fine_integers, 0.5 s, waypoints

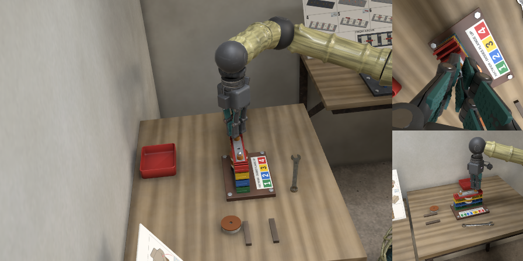R 740 -181 148, 1 1 -100, -46 89 0, 6. Camera 1057 947 951, -14 -82 -56, -96 24 -11
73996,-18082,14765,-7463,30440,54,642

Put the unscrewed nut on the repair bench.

71354,-19075,17003,-3191,31193,55,0
